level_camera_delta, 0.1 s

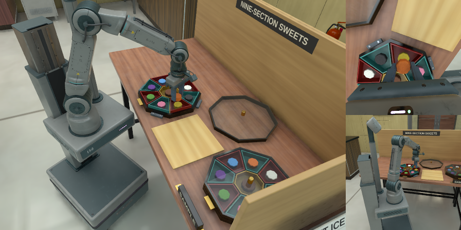R 40 712 875, 1 100 0, -67 1 -74, 39. Base. Camera 790, 2 69 72, 100 -3 0

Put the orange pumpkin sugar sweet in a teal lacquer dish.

R500500554501489501499 B500500500
